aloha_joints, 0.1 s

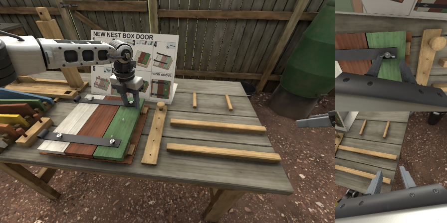R joints 31 73 -20 120 -100 70 6, 459 -295 161, 53 31 -79, 50 -86 -1, 44. L joints 97 39 -110 74 -80 77 22, 541 259 63, 1 0 -100, -18 -98 0, 44. Torso joints 315. Base. Head 12 42. Camera 121 18 435, 73 16 -67, 21 -98 0
[1.698, 0.677, -1.918, 1.286, -1.402, 1.340, 0.392, 0.40, 0.543, 1.275, -0.342, 2.087, -1.749, 1.219, 0.102, 0.40, 0.315, 0.000, 0.000, 0.000, 0.211, 0.734]

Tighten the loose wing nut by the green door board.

[1.683, 0.644, -1.909, 1.197, -1.393, 1.348, 0.338, 0.40, 0.544, 1.275, -0.342, 2.088, -1.750, 1.220, 0.104, 0.40, 0.315, 0.000, 0.000, 0.000, 0.210, 0.733]
